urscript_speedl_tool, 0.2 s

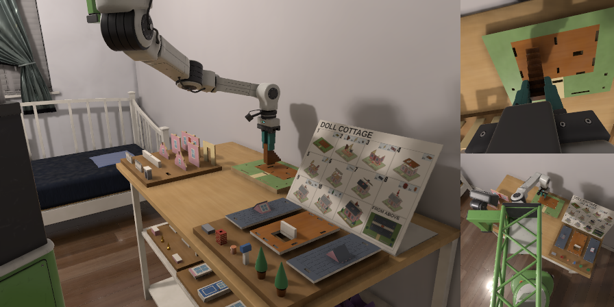R 146 400 1409, -1 100 -1, 52 0 -86, 27. Base. Camera 1314, -1 29 96, 100 3 0

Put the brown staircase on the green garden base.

speedl(in_tool([0.005, 0.001, 0.005, 0.00, 0.00, 0.00]), a=5)
rq_move(255)
set_base([0.000, 0.000, 0.00])
